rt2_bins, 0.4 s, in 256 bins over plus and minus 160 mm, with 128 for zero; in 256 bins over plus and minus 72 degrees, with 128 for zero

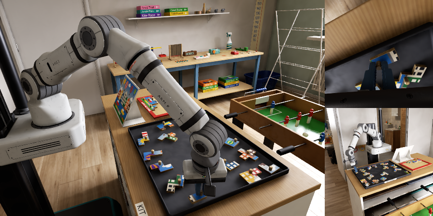R 482 -476 45, 7 19 -98, -94 34 0, 10. Base. Camera 235 -860 536, 30 85 -42, 93 -36 -5

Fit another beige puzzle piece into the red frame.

0 136 156 153 128 128 144 254 128 128 128
